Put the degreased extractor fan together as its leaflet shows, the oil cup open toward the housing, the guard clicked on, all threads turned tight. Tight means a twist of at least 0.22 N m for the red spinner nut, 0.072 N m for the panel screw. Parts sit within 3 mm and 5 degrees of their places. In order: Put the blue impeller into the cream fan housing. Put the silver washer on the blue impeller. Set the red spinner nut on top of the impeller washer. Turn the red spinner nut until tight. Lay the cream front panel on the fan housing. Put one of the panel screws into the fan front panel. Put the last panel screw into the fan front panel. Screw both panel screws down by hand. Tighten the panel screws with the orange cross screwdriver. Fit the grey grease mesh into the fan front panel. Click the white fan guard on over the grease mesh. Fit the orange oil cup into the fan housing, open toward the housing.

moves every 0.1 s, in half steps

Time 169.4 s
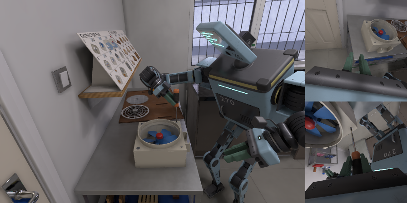C526 R527594438566567467545499589027e508589523 L553597344429565528537500593019e668578320

R501510498501534502500
R500508500502536501500
R500508500502538501500
R500508500501540502500
R500508500503540503500
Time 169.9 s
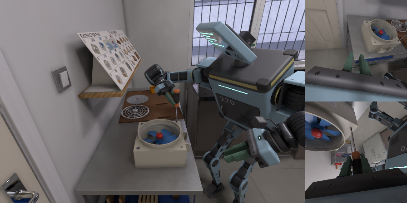C526 R528594438553567449570499572026e511588536 L553597344429565528537500593019e668578320

R500508500504540501500
R498508499502532501500
R498508501502516501500
R498508499
hold
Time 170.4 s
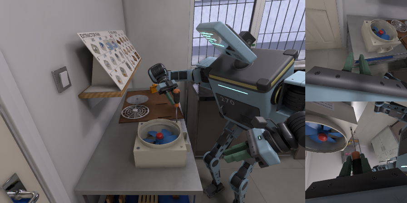C526 R528594438542567439583499556026e513587542 L553597344429565528537500593019e668578320

hold
R500490500502496501500
R503474495502488501500
R526464472501482502500
R549470447500478500500
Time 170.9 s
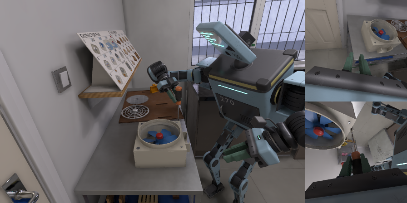C526 R531589434547568445577499564026e511586536 L553597344429565528537500593019e668578320

R558476430500476500500
R553480425500476500500
R538486417500478500500
R521492410500478500500
R500500411500476500500
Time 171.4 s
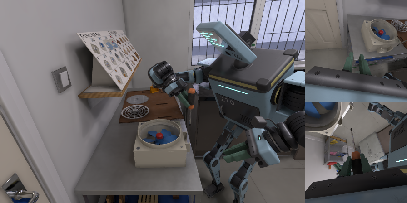C526 R541586414558569456562498578026e506583507 L553597344429565528536500593019e668578320

R480506412498476499500
R462512418498478501500
R451516427499480502500
R448516437499480502500
R449516443500482500500
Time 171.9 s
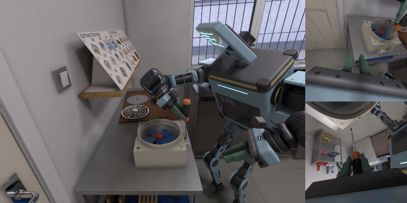C526 R532589393566569469544499590026e512580480 L553597344429565528536500593019e668578320

R461512459500486500500
R480508480
hold
hold
hold
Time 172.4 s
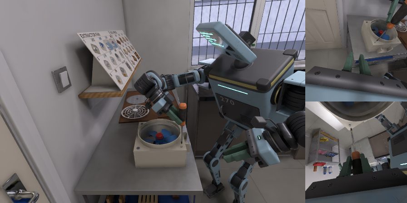C526 R527591388567569473538499592026e516576471 L553597344429565528537500593019e668578320

R498500499
hold
R500504500
R501508498
R501512496
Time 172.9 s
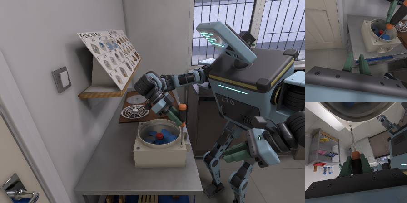C526 R527592387567569473538499592026e516577471 L553597344429565528537500593019e668578320

R501512496
R501512498
R500512500
R498512501
R498510499
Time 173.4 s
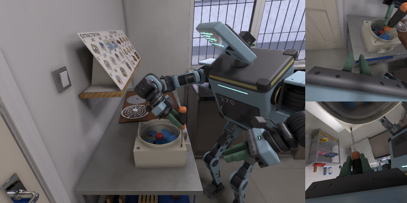C526 R527594387568568473538499592026e516578471 L553597344429565528537500593019e668578320

R501510498
R501510498
R501510498499508502500
R498510499499516502500
R498510499499520502500
R499510498501522502500
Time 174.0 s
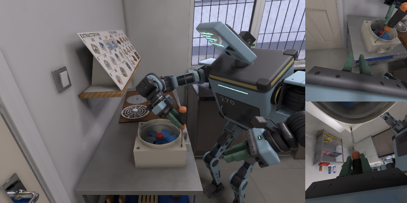C526 R527594387566568468545499589026e514580476 L553597344429565528537500593019e668578320

R499512498501528502500
R498512499501534502500
R498510499501536502500
R498510499501536502500
R498510499501538502500
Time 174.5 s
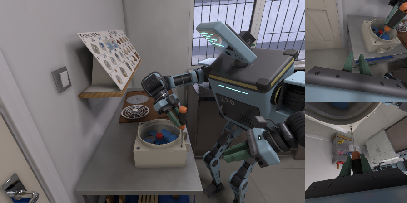C526 R527594387554568451568499573026e510583487 L553597344429565528537500593019e668578320

R498510499501538502500
R498508499502538501500
R498508499502538501500
R498508499502526501500
hold
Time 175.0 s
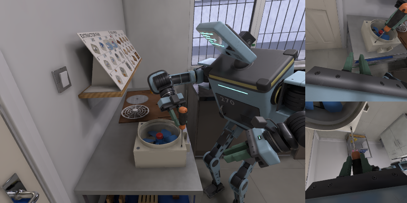C526 R527595387534568435589499546026e508583496 L553597344429565528537500593019e668578320

hold
R500488500504494501500
R510472501504486501500
R546466506505476503500
R581478515508468508500
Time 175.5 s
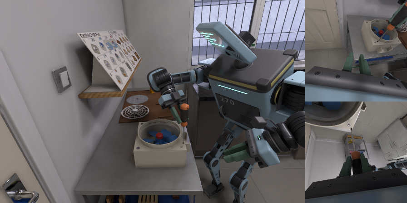C526 R531590388540570441584498555026e508580492 L553597344429565528537500593019e668578320

R593486533512466511500
R583490553514468510500
R555494581512470509500
R525500604512474511500
R503504615512478511500
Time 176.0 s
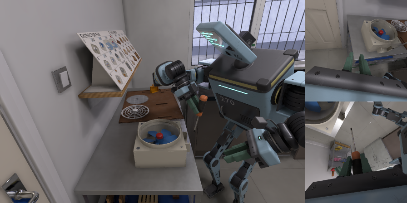C526 R549588405545580461565500576026e507575495 L553597344429565528537500593019e668578320

R493506614512482511500
R488506610509484513500
R483506611509486513500
R479506612511488513500
R477506612511490513500
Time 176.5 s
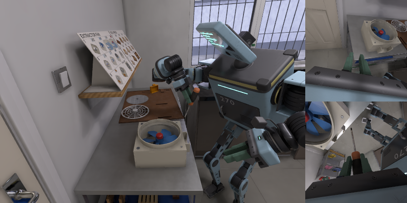C526 R545590435540588475554499584026e506574517 L553597344429565528537500593019e668578320

R477506610509490513500
R476508609509492513500
R473508611509494515500
R473508611509494515500
R474506609509494515500
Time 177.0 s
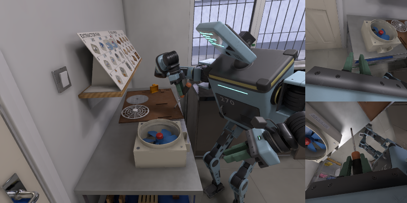C526 R539592465529594485547500588026e512574542 L553597344429565528537500593019e668578320

R472506608509494513500
R470508608509494513500
R470508608509496515500
R470506608507496514500
R470506608507496514500
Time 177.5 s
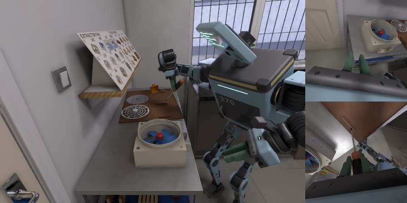C526 R531594493517598492543500590026e529574567 L553597344429565528537500593019e668578320

R470506608509496515500
R470508606509496515500
R468506605506496516500
R468506605506494516500e600488553
R468506605507494514500e598484542
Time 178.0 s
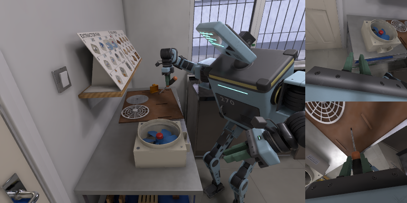C526 R522596522504600498539500592026e555570586 L553597344429565528537500593019e668578320

R469508603507494514500e606468536
R468508605508494517500e607450524
R466506605508494517500e602446514
R465506602506492516500e583466507
R465510602506492516500e563490504
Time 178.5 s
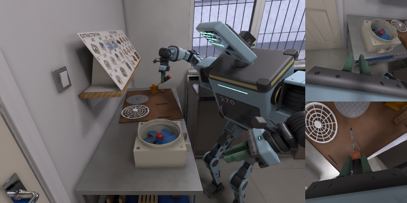C526 R514598551490599504533499594026e582560592 L553597344429565528537500593019e668578320

R463510602506492516500e548504504
R463512602504492516500e538512504
R463512602504492516500
R461514601504492516500
R460514599504490516500
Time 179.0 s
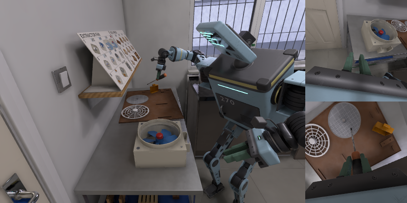C526 R504601579476597507526500597026e592562592 L553597344429565528537500593019e668578320

R460516599504490518500e505524503
R460518599504490518500e499528504
R460522597502490515500e489524503
R461524595502490515500e481522503
R459524595502490515500e472524503
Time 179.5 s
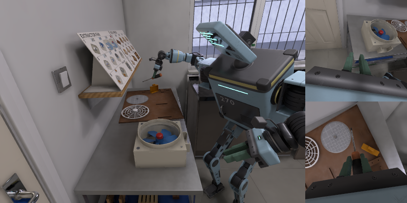C526 R494606606462592506517500599026e591567593 L553597344429565528537500593019e668578320

R457528594502490515500e467528502
R455532592502492515500e452530502
R451538586502492515500e445530498
R446546579502490515500e436528493
R439558560500490515500e424530488
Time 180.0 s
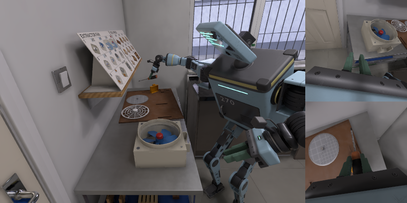C526 R482616631449586504508500600026e578575593 L553597344429565528537500593019e668578320

R430566539500490515500e418536483
R422568506502490517500
R419566477502488517500
R420558450500490515500
R426550437498492514500
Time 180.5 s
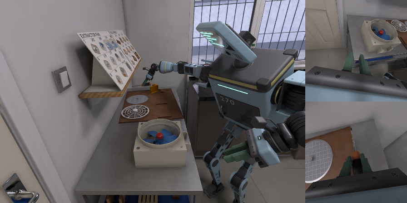C526 R464634632438578499499500600026e561583588 L553597344429565528537500593019e668578320

R451550450499494510500
R476550473
R490540489
R493524494
R497510497
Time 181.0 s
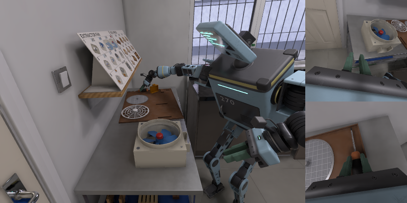C526 R457645625435576498496500600026e556586586 L553597344429565528537500593019e668578320

R501502498
hold
hold
R500500500500498500512
hold
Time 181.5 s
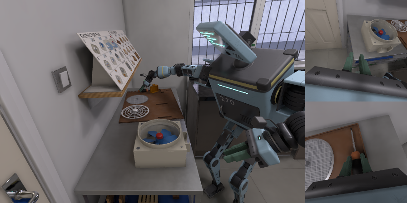C526 R457646625435576497495500600032e556586586 L553597344429565528537500593019e668578320

hold
hold
R500496500
R500472500
R501450498
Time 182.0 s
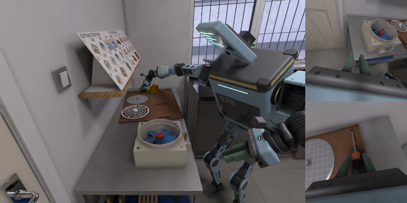C526 R457643625435576497495500600038e556585586 L553597344429565528537500593019e668578320

R500446485499498502500e522492512
R496454466499492502500e524500510
R493478438499484504500
R491502415499478504500
R492514405498476506500
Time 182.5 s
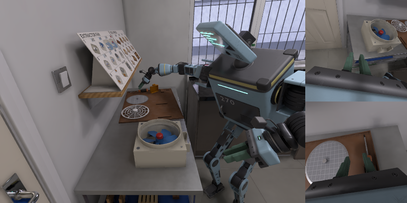C526 R456635613434574490485500599038e563584589 L553597344429565528537500593019e668578320

R492514403498476506497
R492516403499476504500
R491514400497476503500e502512499
R493514401497476505500e496512499
R494512412497476505500e492504498
